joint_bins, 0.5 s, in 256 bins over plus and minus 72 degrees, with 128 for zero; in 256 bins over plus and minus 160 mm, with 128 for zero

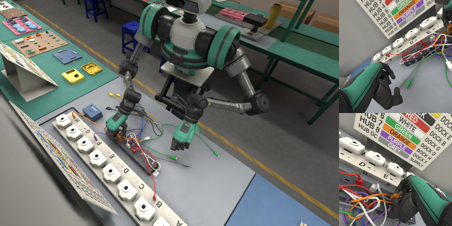R joints 40 14 -47 95 0 -83 63, 560 -31 46, 12 8 -99, 96 -25 10, 0, tips 15 35 106, 19 54 111, 6 45 62, -10 43 55, -22 42 50. L joints 19 53 -20 129 32 -83 44, 453 238 99, 1 1 -100, -100 -6 -1, 14, tips 17 -26 107, 17 -67 108, 6 -43 75, -10 -40 67, -21 -39 59. Torso joints 274. Base. Camera 860 415 796, -58 -34 -74, -56 83 6

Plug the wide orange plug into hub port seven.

127 128 128 127 128 130 128 2 128 128 128 128 128 128 128 128 128 128 128 128 128 128 128 128 128 128 128 128 128 128 37 128 128 128 128 128 128 128 128 128 128 128 128 128 128 128 128 128 128 128
